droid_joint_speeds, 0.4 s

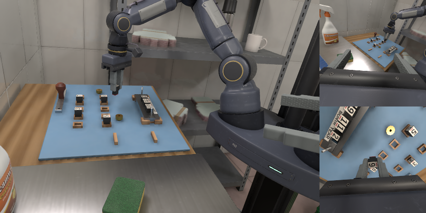R joints 74 26 54 95 -43 65 61, 384 -478 99, 0 0 -100, 94 35 0, 23. L joints 15 14 2 118 68 69 56, 419 97 262, 22 -96 -18, -96 -25 15, 110. Torso joints 514. Base. Camera 813 219 416, -62 -66 -42, -76 64 12

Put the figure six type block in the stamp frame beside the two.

[0.64, -0.14, 0.51, 0.29, 0.00, -0.04, -1.94, 0.84, 0.00, 0.00, 0.00, 0.00, 0.00, 0.00, 0.00, 0.00, 0.000, 0.000, 0.000, 0.000]
